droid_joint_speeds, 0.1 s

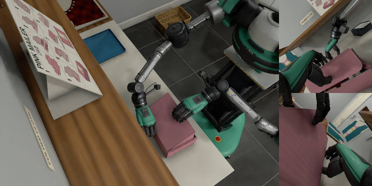R joints 72 14 -71 41 113 -59 -77, 623 -16 863, 8 20 -98, 11 97 21, 32, tips 15 23 124, 21 70 125, 4 70 125, -13 70 122, -28 72 109. L joints 49 35 -71 123 -7 -81 73, 486 19 939, 45 -4 -89, -89 7 -45, 46, tips 15 -15 124, 21 -76 125, 4 -76 125, -13 -77 121, -27 -79 110. Torso joints 278. Base. Camera 893 297 1884, -28 -43 -86, -84 54 1

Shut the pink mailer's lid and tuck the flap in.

[0.00, 0.01, 0.00, 0.01, 0.00, 0.00, 0.01, 0.67, 0.000, 0.000, 0.000, 0.000, 0.000, 0.000, 0.000, 0.000, 0.000, 0.000, 0.000, 0.000, 0.000, 0.000, 0.000, -0.14, 0.04, -0.14, -0.01, -0.41, 0.11, 0.16, 0.67, 0.005, -0.015, 0.001, 0.000, 0.000, 0.000, 0.000, 0.000, 0.000, 0.000, 0.000, 0.000, 0.000, 0.000, 0.000, 0.000, 0.000, 0.000, 0.00]
